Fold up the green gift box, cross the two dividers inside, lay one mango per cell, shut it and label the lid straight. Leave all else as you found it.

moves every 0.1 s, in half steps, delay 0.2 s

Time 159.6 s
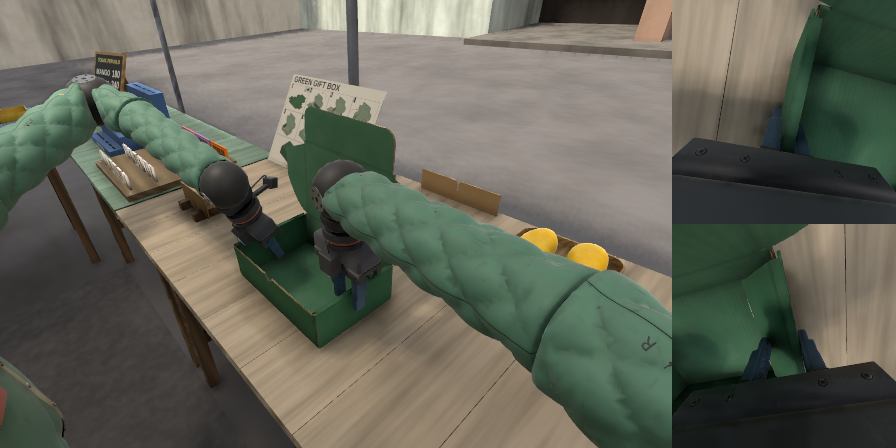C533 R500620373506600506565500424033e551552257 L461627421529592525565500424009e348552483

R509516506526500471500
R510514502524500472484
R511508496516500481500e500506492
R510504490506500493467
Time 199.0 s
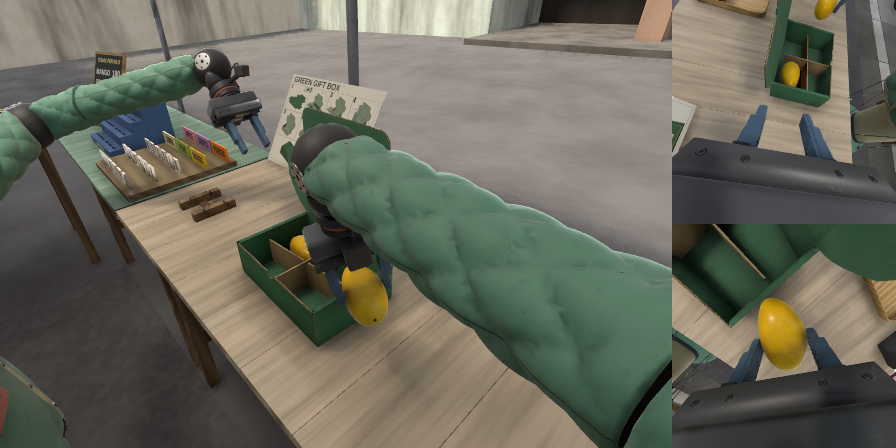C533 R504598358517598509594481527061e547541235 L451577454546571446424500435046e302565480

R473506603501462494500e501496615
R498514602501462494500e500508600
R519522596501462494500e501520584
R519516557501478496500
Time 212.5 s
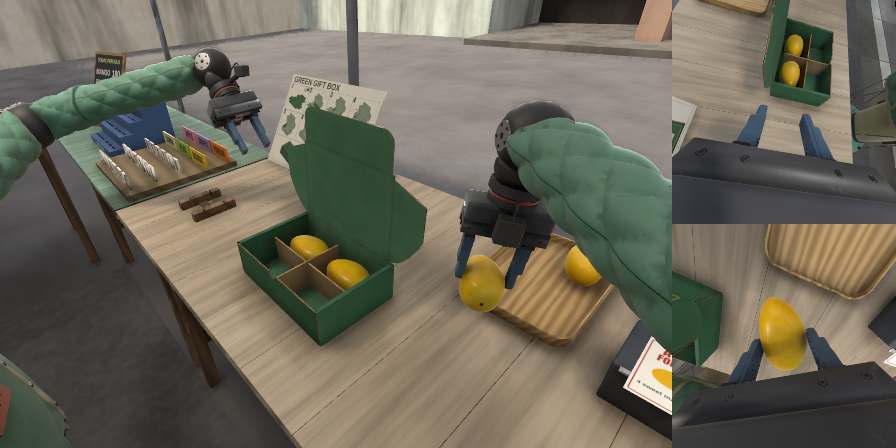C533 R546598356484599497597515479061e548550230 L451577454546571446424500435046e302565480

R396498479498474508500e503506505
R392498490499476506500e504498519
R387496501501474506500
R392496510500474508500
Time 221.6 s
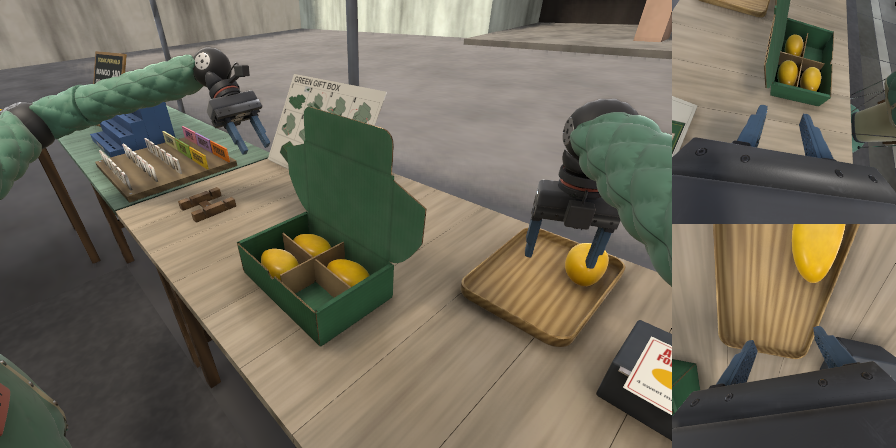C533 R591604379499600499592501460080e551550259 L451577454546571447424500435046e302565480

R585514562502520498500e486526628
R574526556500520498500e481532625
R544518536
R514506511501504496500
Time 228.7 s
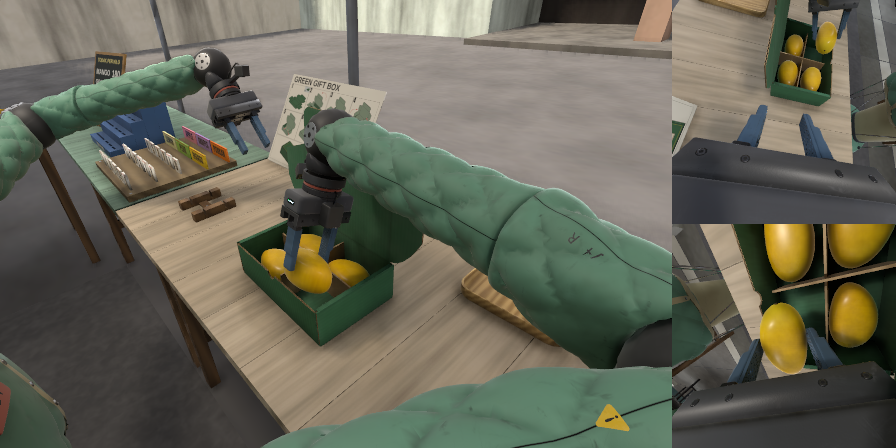C533 R482603378473594478572535560061e550550276 L451577454546571446424500435046e303565480

hold
hold
hold
R500516498498500502500
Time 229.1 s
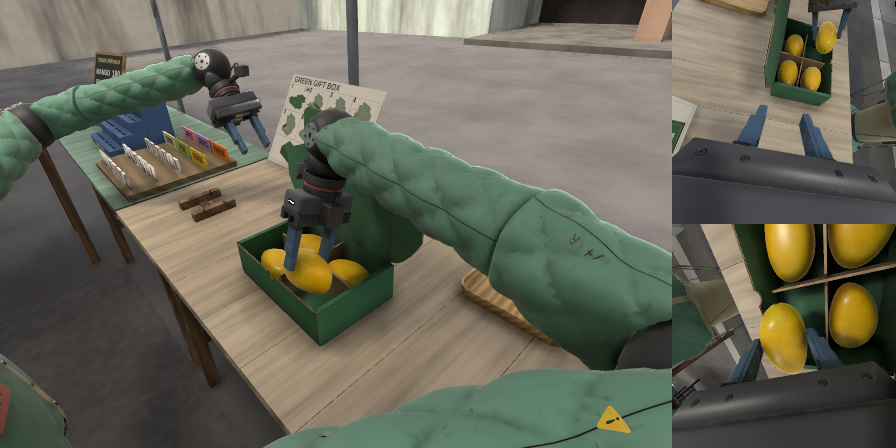C533 R482603378473594478572535560061e550550276 L451578454546571446424500435046e302565480

R500536500495500505500
R500544500
R500534500500500500500
R502522500510500490500
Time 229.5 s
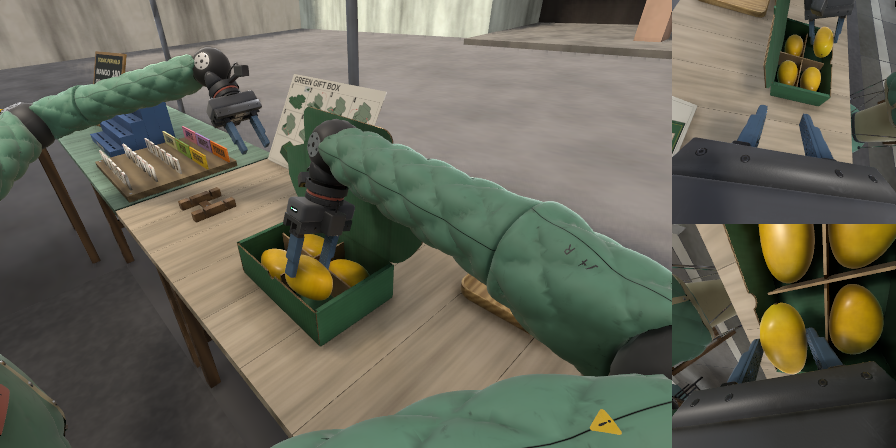C533 R482609379471593476571538559061e551555277 L451578454546571446424500435046e302565480

R504514501519500479500e499488496
R506512501522500474500
R504512501522500474500
R504518501522500474500
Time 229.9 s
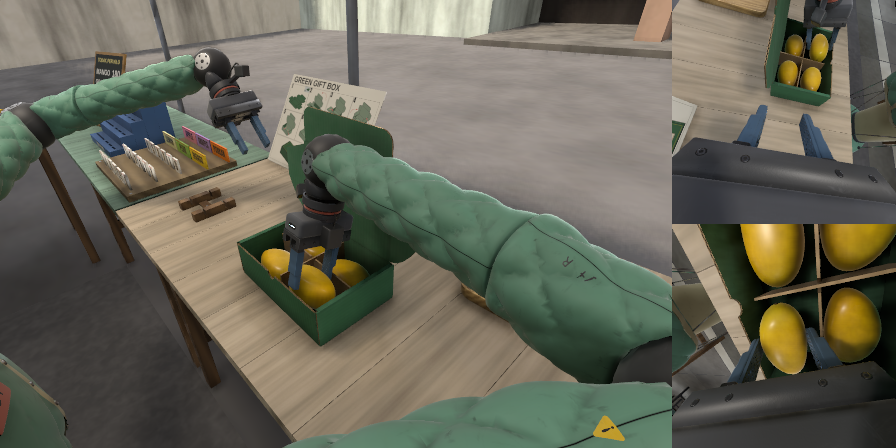C533 R483613379481597484574525562061e551554276 L451577454546571446424500435046e302565480

R502522500521500478500
R500520498513500484500
R500516498508500491500
R498508498
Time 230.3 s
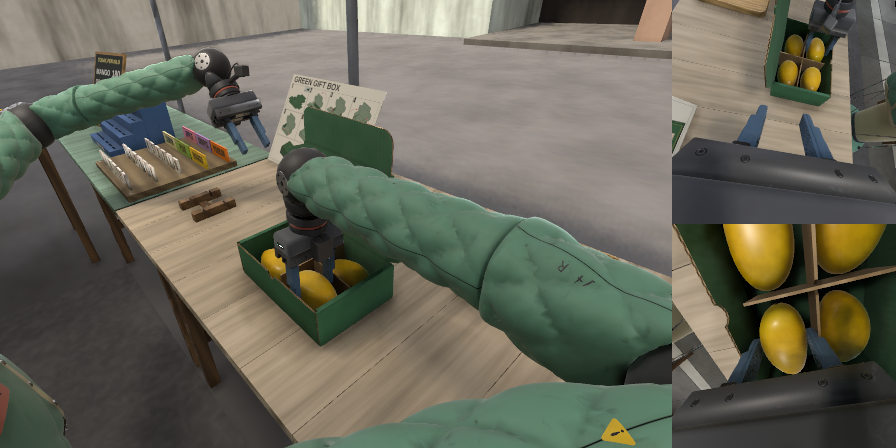C533 R483618380498600498577503564061e551552274 L451577454546571446424500435046e302565480

hold
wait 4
R500498498
hold
hold
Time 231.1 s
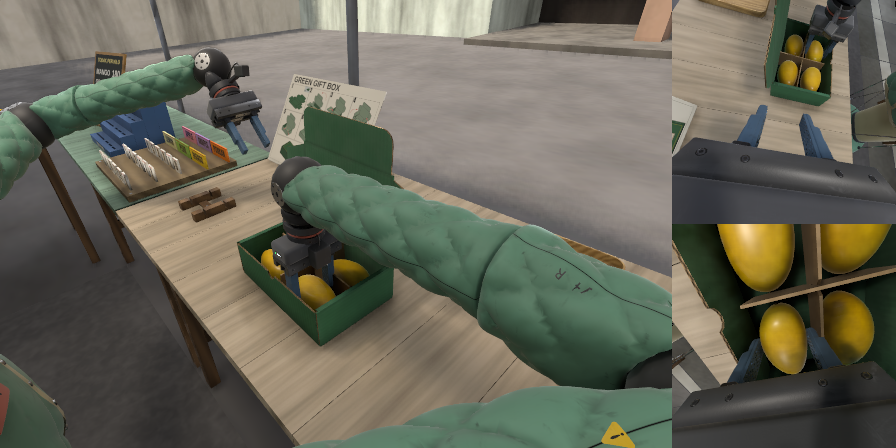C533 R483620380500600500577500564061e551553274 L451577454546571446424500435046e302565480

hold
R500496498
hold
R500496500
hold
R500496498500500500510
R502496498500500500506
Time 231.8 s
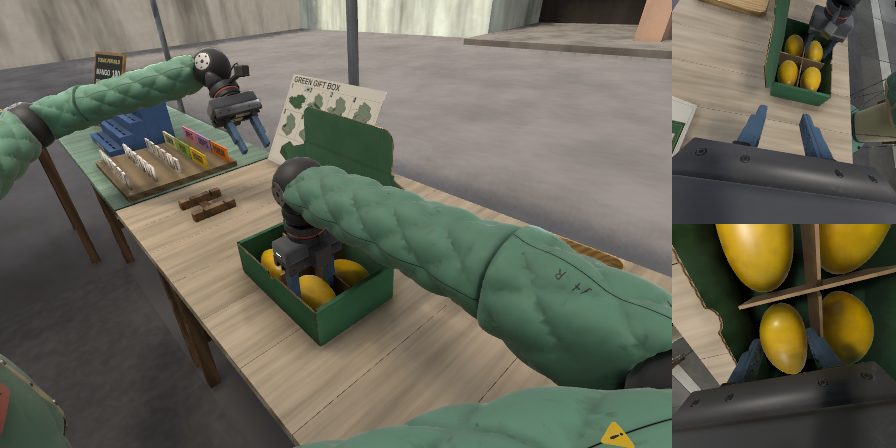C533 R483620380500600500577500564061e551553274 L451577454546571446424500435046e302565480

hold
hold
R498494498
R498486498e496492507
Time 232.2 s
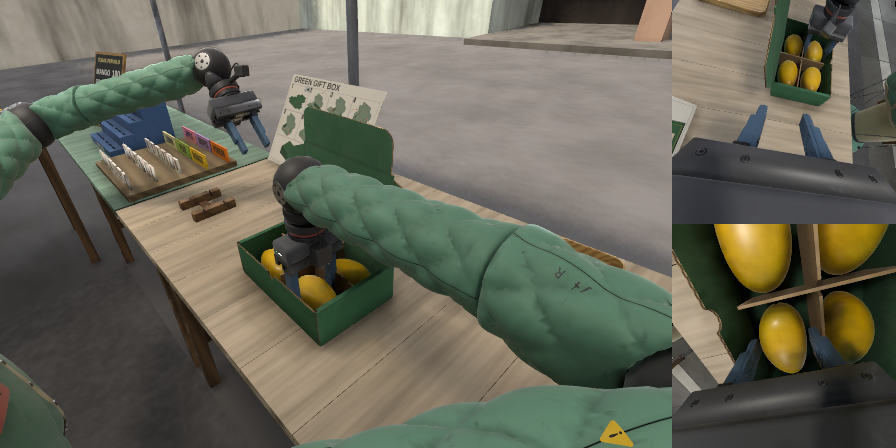C533 R484620380500600500577500564067e551553274 L451577454546571446424500435046e302565480

R500462498
R502434498
R503416484505500503493
R506416460514500511500e505492424
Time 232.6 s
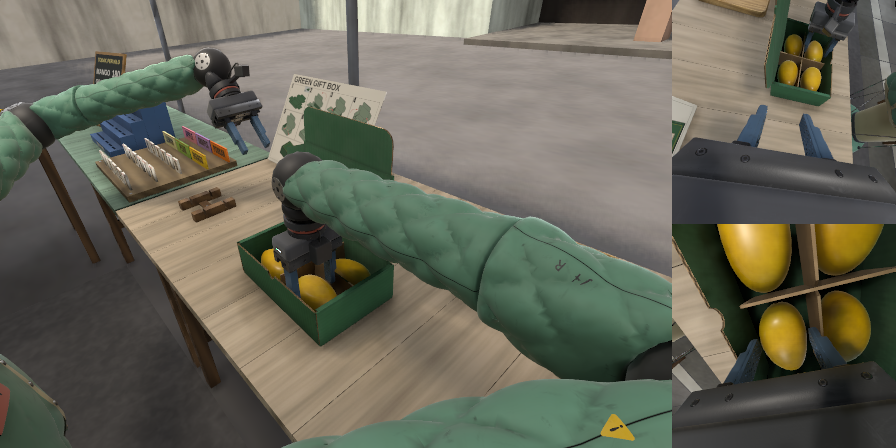C533 R484615381500600500577500564067e550549274 L451578454546571446424500435046e302565480

R524430442521500519493e508512381
R546448436524500521500e506534362
R562462435524500521493e501550357
R568470438523500519500e493550364
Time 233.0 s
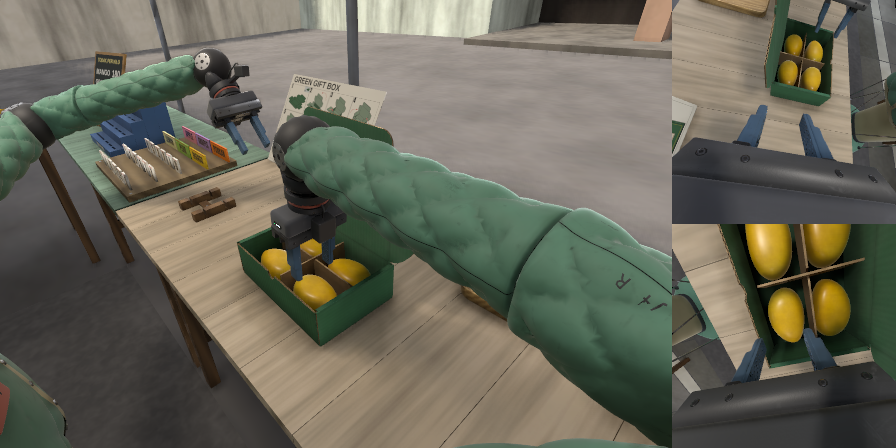C533 R487600372491599511577500564053e551549251 L451577454546571446424500435046e303565480

R574470440523500519500e485550366
R573468442522500521500e478546371
R576468450524500521500
R577464465525500519500
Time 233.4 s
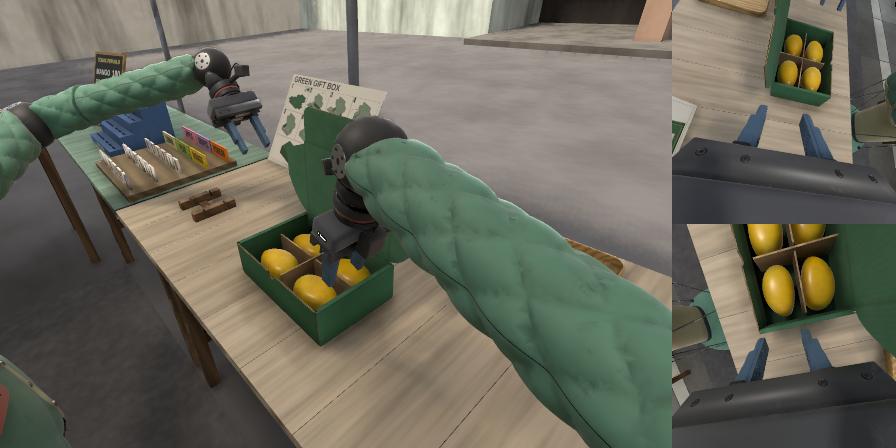C533 R500594362480595525577500564046e549556229 L451577454546571447424500435046e302565480

R581462484523500519500
R586454501524500521500
R587452516524500521500e498516491
R585452522525502519500e503512507
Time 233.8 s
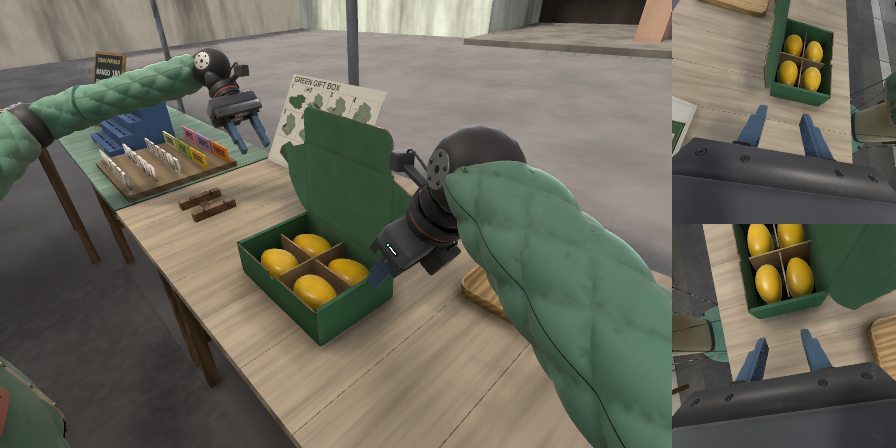C533 R518586354465583542577500564046e543566207 L451577454546571447424500435046e302566480

R570460518520502514500e505514507
R535478509511500508500e505506513
Re504502509
hold
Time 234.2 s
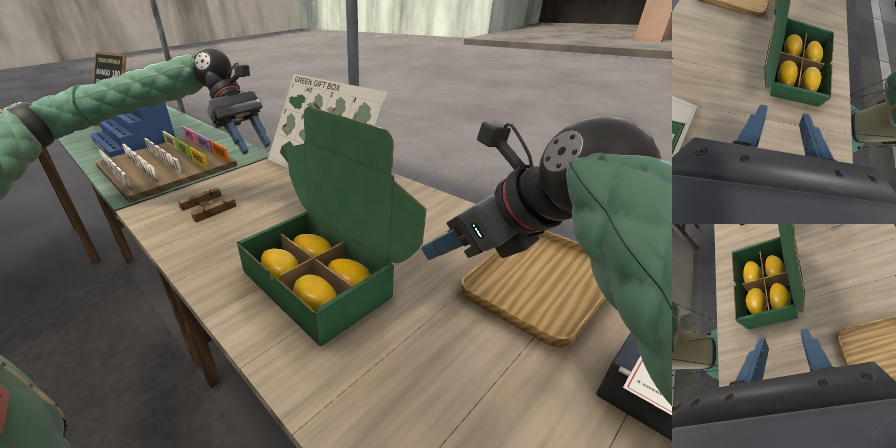C533 R534578358455571554577500564046e543568206 L451577454546571446424500435046e302565480

hold
hold
hold
hold
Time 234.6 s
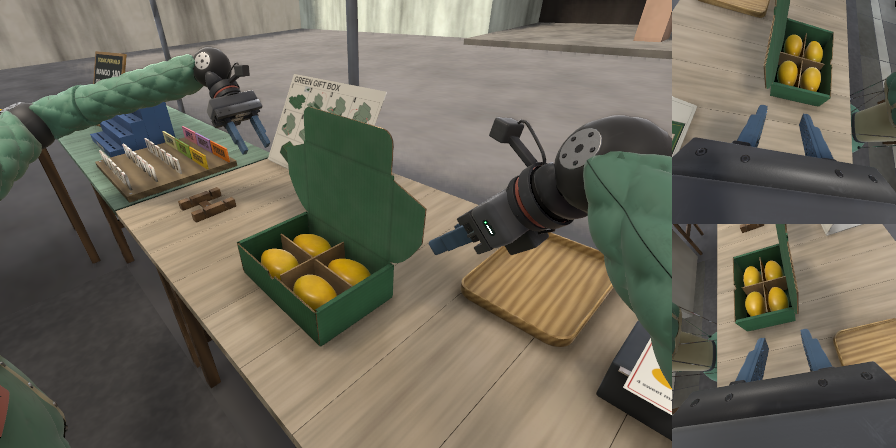C533 R534577358455571554577500564046e543567206 L451577454546571447424500435046e302565480

hold
R496498499
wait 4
R500496500 L500498500 B499500500
R504496503 L504498503 B498500500
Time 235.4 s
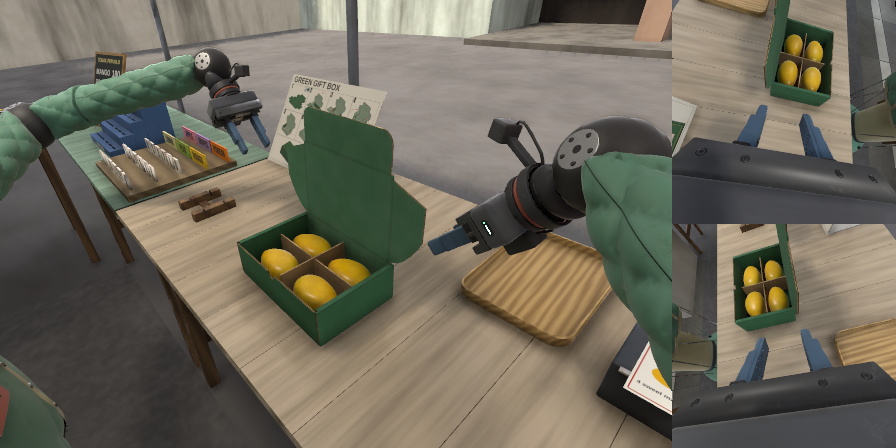C533 R534578358455571554577500564046e543567206 L451577454546571446424500435046e302565480

R503496505 L505496503 B496500500
R505498505 L505496505 B495500500
R507498507 L507496507 B494500500
R510498510 L508498510 B493500500
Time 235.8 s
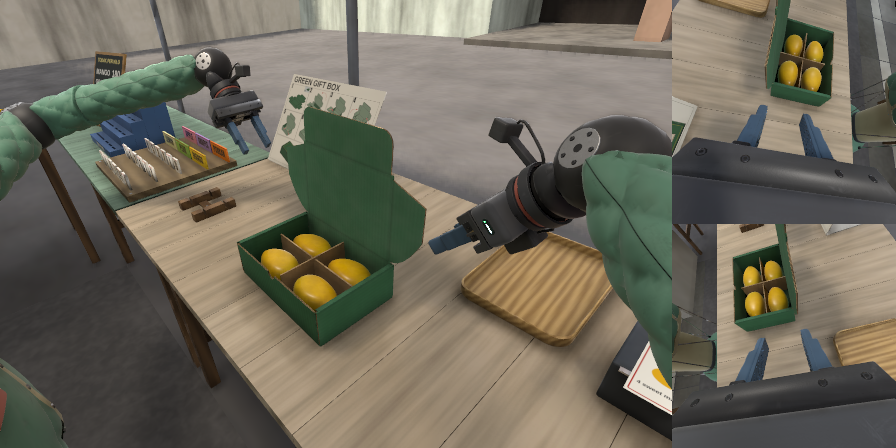C533 R534578358455571554577500564046e543567207 L451577454546571446424500435046e303565480

R512498513 L512498511 B491500499
R514496511 L512498511 B490501499
R514496511 L514496511 B489501500
R515496515 L515496515e529492506 B488500500
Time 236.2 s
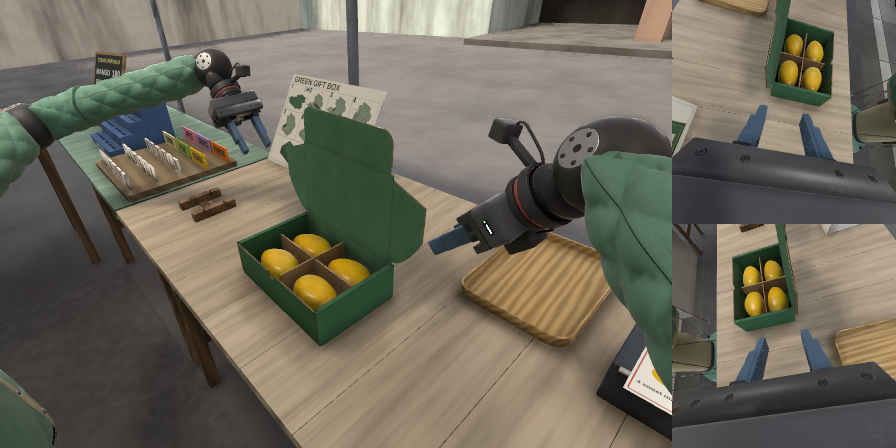C533 R535578358455571554577500564046e541568207 L452578454546571446424500435046e303565479

R517496518 L517498516 B488500500
R521498519 L521496517 B486500499
R521498519 L519496518 B486500499
R521496517 L521496519 B485500500
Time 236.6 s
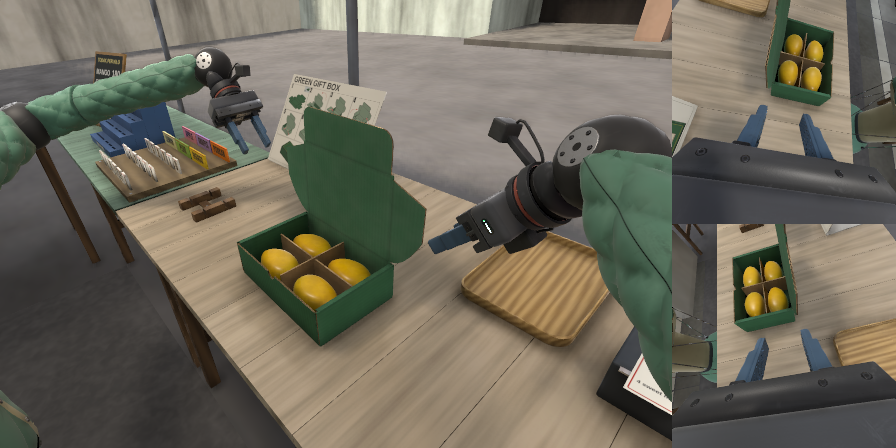C533 R534578359454571554577500564046e538568208 L452578454546571446424500435046e303564476

R520496520 L522496521 B484500500
R522496521e511494537 L522498521 B484500499
R524498521 L522498521 B483500499
R524496521 L522498521 B483500500
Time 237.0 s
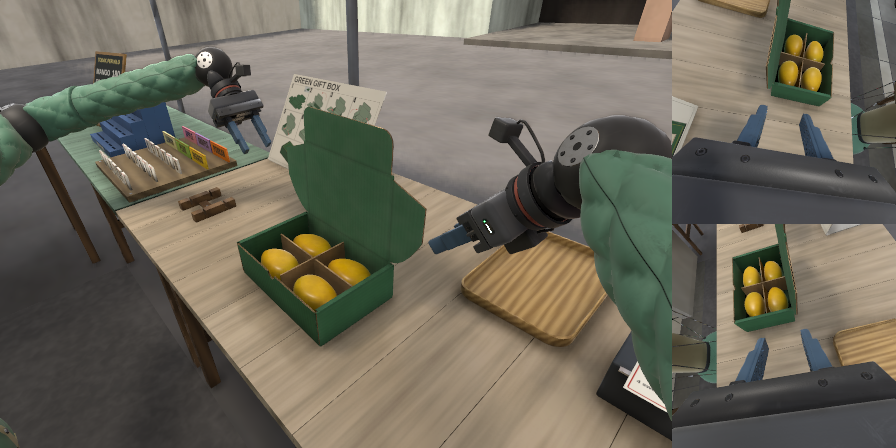C533 R535578359455571554577500564046e535567208 L452577454546571446424500435046e303564473

R524498523 L522498521500498500500 B483500500
R526496524 L526498522 B482500499
R526498524 L526498522e540494504 B482500499
R524498523 L524496521 B482500500
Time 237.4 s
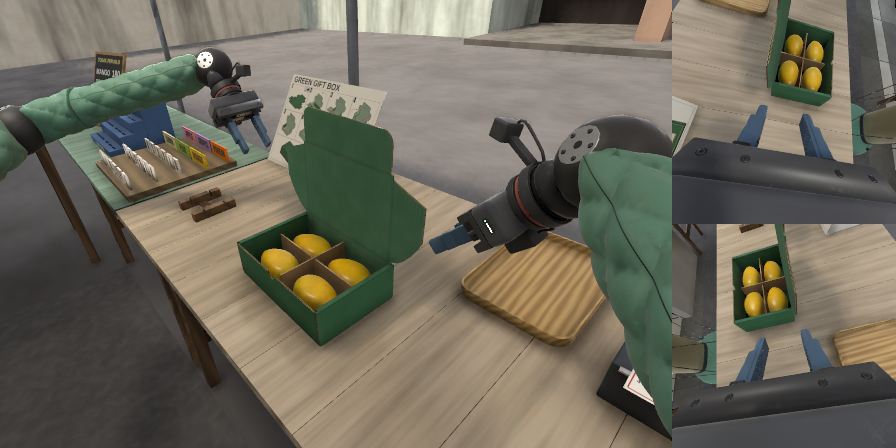C533 R535578359455571554577500564046e531567209 L452578454546571446424500435046e303564469

R524496521e508496538 L522494521 B483500500
R524496523 L524498521 B482500499
R524496523 L524496523 B483500499
R524498521 L524496521 B483500500
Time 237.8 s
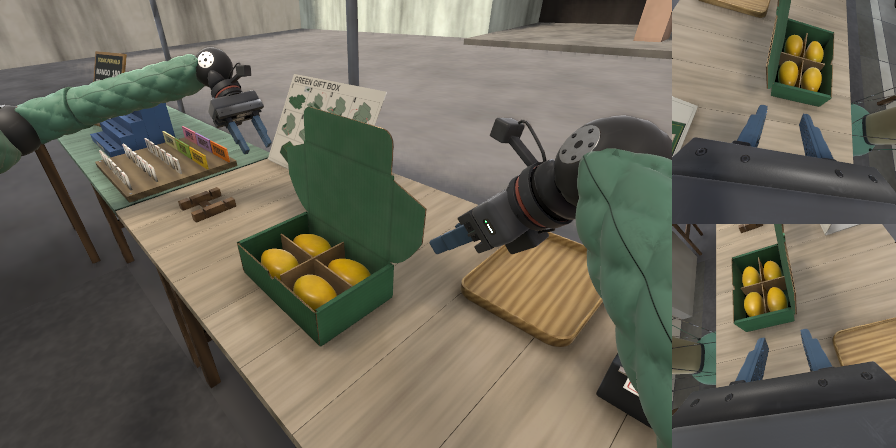C533 R535578359455571554577500564046e526566209 L452577454546571446424500435046e304563464

R522496521 L522496521 B484500500
R522498521 L521498519 B484500500
R521498519 L521496519 B485500499
R517498518 L519496516 B486500499
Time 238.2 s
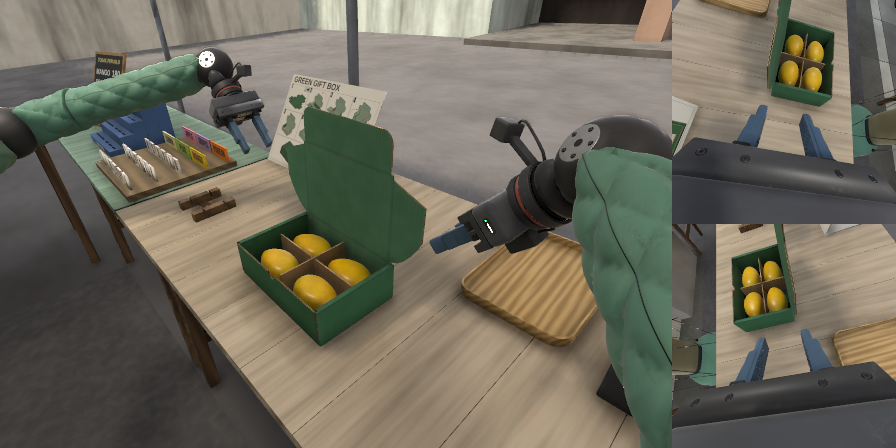C533 R535578359455571554577500564046e523566211 L452578455546571446424500435046e304563461

R519498516e506498540 L519498516 B486501500
R519498518e505498538 L517498516 B487500500
R515494515 L514496513e535496499 B488500499
R514496513 L514496513 B489500500
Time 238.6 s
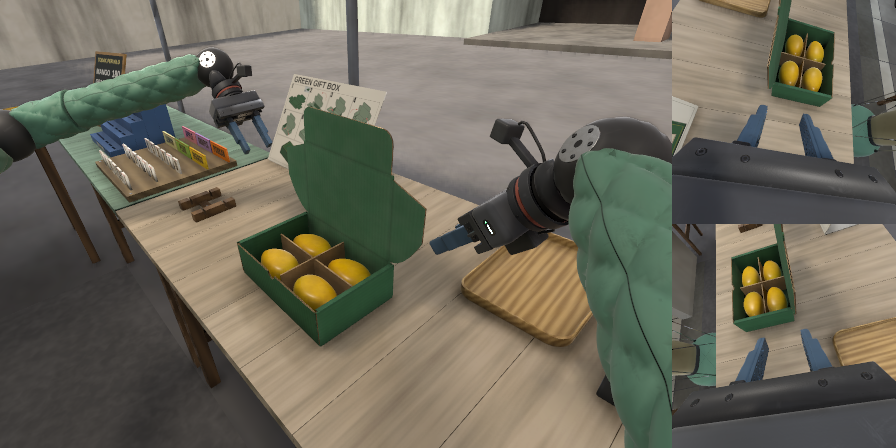C533 R535578359455571554577501564046e519566212 L452578455546571446424500435046e305563458

R514496511 L514496511 B490500500
R510494510 L512498511 B491500500
R509498508 L509498506 B493500500
R507498507500498500500 L507496507 B494500500
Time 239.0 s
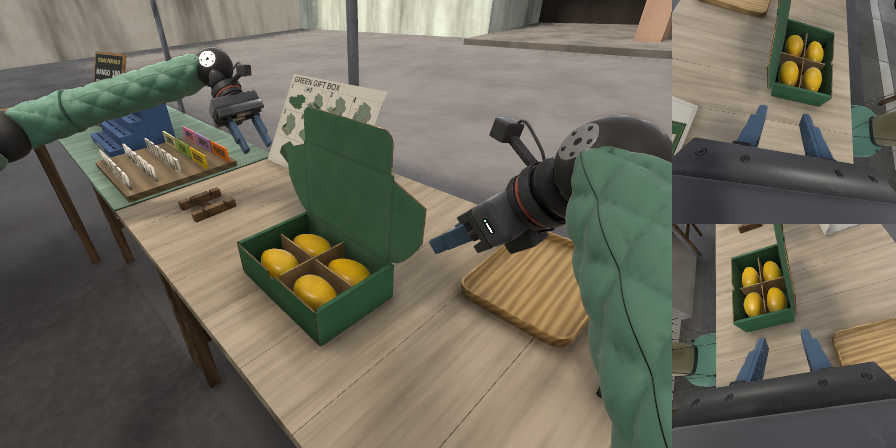C533 R535577359455571555577500563046e515566213 L452577454545571446424500435046e306562454

R507498506 L505496507 B495500500
L504498503 B496500500
R502496500 L502496500
hold
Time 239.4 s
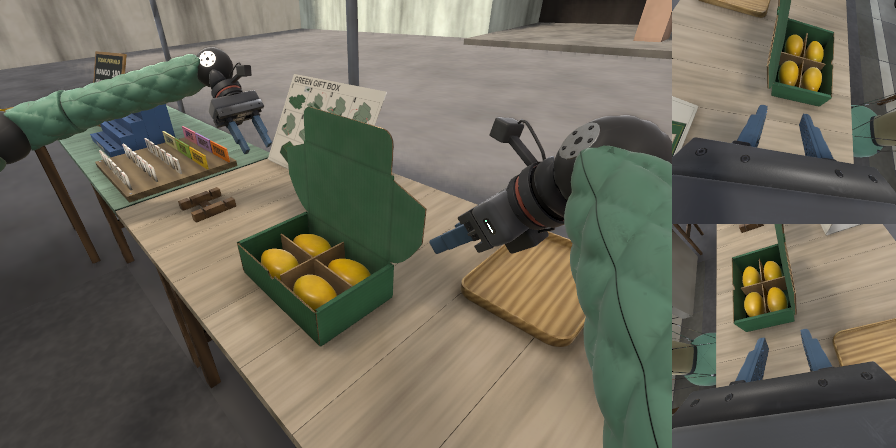C533 R535578359454571554577500564046e514566214 L452577455546571446424500435046e306562453

hold
hold
hold
hold
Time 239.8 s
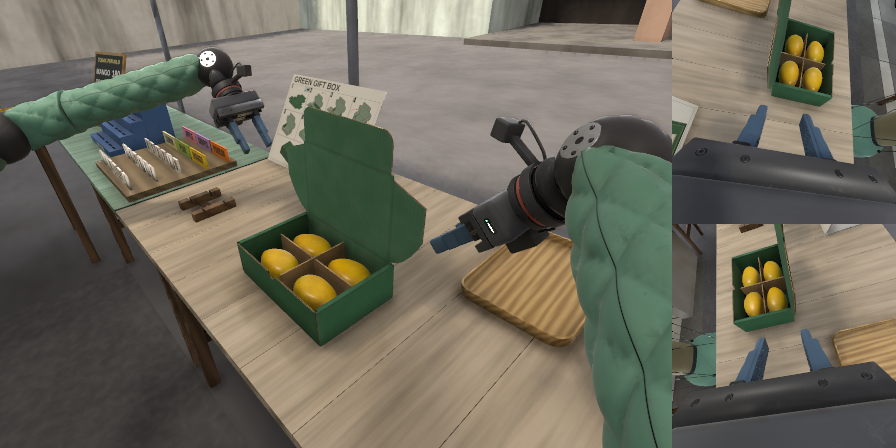C533 R535578359454571554577500564046e514566214 L452578455546571446424500435046e306562452

R471486510500498500500 L516490481500504500500
R452480527500494498500 L534488466500508500500
R468490547 L550496467500508500500
R499510557e504504572 L553510482500506500500e573502493
R508524559e502508572 L555522489
